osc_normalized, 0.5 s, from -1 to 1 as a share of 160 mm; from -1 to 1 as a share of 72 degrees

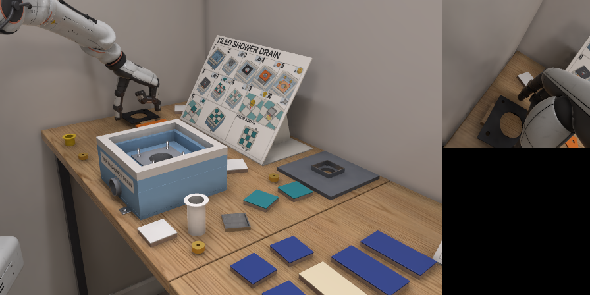R 836 -241 35, 11 7 -99, 57 -82 0, 83, tips 21 -5 177, 21 137 178, 9 62 105, -14 57 94, -30 55 85. Base. Camera -486 -464 492, 91 -4 -41, -3 -100 1

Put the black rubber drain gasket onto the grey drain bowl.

[-0.002, 0.005, -0.052, 0.000, 0.000, 0.000, -0.22, 0.000, 0.009, 0.000, 0.000, -0.009, 0.000, 0.000, 0.000, 0.000, 0.000, 0.000, 0.000, 0.000, 0.000, 0.000, 0.000, 0.000, 0.000]
